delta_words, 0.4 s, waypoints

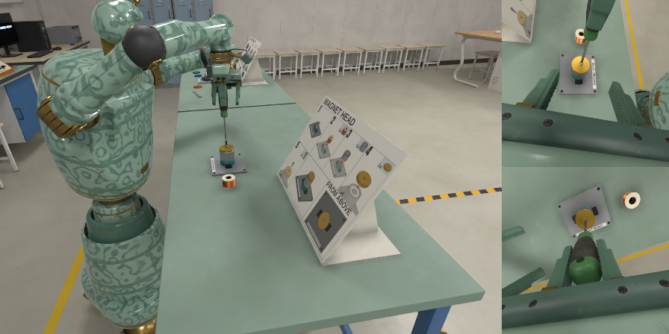R -95 300 1008, 0 100 -1, 1 -1 -100, 32. L -98 332 1107, -2 68 -74, -100 0 2, 72. Base. Camera 540, -1 48 88, 100 2 0

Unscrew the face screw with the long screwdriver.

R right 1 near 1 cw 48 close 32 L right 0 tipaway 0 B500500500
